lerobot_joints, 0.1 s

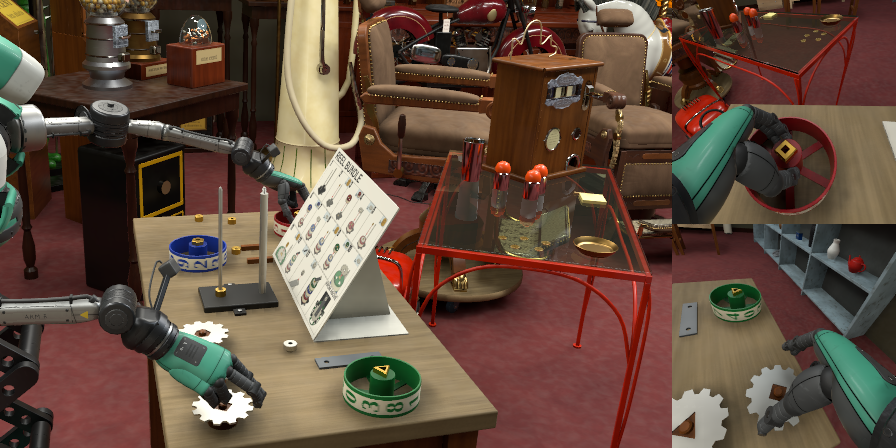R joints 128 112 -119 104 77 -42 45, 471 -547 63, 34 36 -87, 77 -64 4, 96, tips 15 -10 123, 24 102 125, 6 104 125, -10 40 66, -21 39 60. L joints 98 32 -103 48 86 -35 58, 780 246 39, 20 -42 -89, -90 -44 0, 34, tips 15 -23 124, 24 -71 125, 6 -72 125, -10 -41 57, -22 -41 51. Torso joints 205. Base. Camera 308 -1595 736, 28 89 -35, 96 -28 5
{"right_j1.pos": 128.1, "right_j2.pos": 111.8, "right_j3.pos": -119.2, "right_j4.pos": 103.9, "right_j5.pos": 77.2, "right_j6.pos": -41.9, "right_j7.pos": 44.9, "right_grip.pos": 100, "right_thumb_x.pos": 15.2, "right_thumb_y.pos": -10.3, "right_thumb_z.pos": 123.2, "right_index_x.pos": 23.8, "right_index_y.pos": 102.3, "right_index_z.pos": 125.5, "right_middle_x.pos": 6.0, "right_middle_y.pos": 103.9, "right_middle_z.pos": 125.3, "right_ring_x.pos": -10.2, "right_ring_y.pos": 39.8, "right_ring_z.pos": 66.1, "right_little_x.pos": -21.3, "right_little_y.pos": 39.1, "right_little_z.pos": 60.1, "left_j1.pos": 98.4, "left_j2.pos": 32.0, "left_j3.pos": -103.4, "left_j4.pos": 48.3, "left_j5.pos": 86.1, "left_j6.pos": -34.6, "left_j7.pos": 58.4, "left_grip.pos": 36, "left_thumb_x.pos": 15.2, "left_thumb_y.pos": -22.6, "left_thumb_z.pos": 123.9, "left_index_x.pos": 23.9, "left_index_y.pos": -71.3, "left_index_z.pos": 125.1, "left_middle_x.pos": 6.4, "left_middle_y.pos": -72.4, "left_middle_z.pos": 124.7, "left_ring_x.pos": -9.6, "left_ring_y.pos": -41.3, "left_ring_z.pos": 56.7, "left_little_x.pos": -21.8, "left_little_y.pos": -41.4, "left_little_z.pos": 51.5, "t1.pos": 205.1, "forward.pos": 0.0, "left.pos": 0.0, "turn_left.pos": 0.0}

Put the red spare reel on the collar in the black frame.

{"right_j1.pos": 128.1, "right_j2.pos": 111.9, "right_j3.pos": -119.2, "right_j4.pos": 103.9, "right_j5.pos": 77.2, "right_j6.pos": -41.9, "right_j7.pos": 44.9, "right_grip.pos": 100, "right_thumb_x.pos": 15.1, "right_thumb_y.pos": -11.0, "right_thumb_z.pos": 123.1, "right_index_x.pos": 23.9, "right_index_y.pos": 104.1, "right_index_z.pos": 125.5, "right_middle_x.pos": 6.0, "right_middle_y.pos": 103.7, "right_middle_z.pos": 125.3, "right_ring_x.pos": -10.3, "right_ring_y.pos": 39.9, "right_ring_z.pos": 66.0, "right_little_x.pos": -21.0, "right_little_y.pos": 39.1, "right_little_z.pos": 59.9, "left_j1.pos": 99.4, "left_j2.pos": 32.7, "left_j3.pos": -103.3, "left_j4.pos": 49.4, "left_j5.pos": 85.8, "left_j6.pos": -35.4, "left_j7.pos": 58.9, "left_grip.pos": 21, "left_thumb_x.pos": 17.3, "left_thumb_y.pos": -46.5, "left_thumb_z.pos": 116.8, "left_index_x.pos": 22.4, "left_index_y.pos": -58.9, "left_index_z.pos": 122.1, "left_middle_x.pos": 5.8, "left_middle_y.pos": -60.0, "left_middle_z.pos": 120.7, "left_ring_x.pos": -10.6, "left_ring_y.pos": -42.3, "left_ring_z.pos": 55.7, "left_little_x.pos": -21.2, "left_little_y.pos": -40.7, "left_little_z.pos": 52.0, "t1.pos": 205.2, "forward.pos": 0.0, "left.pos": 0.0, "turn_left.pos": 0.0}
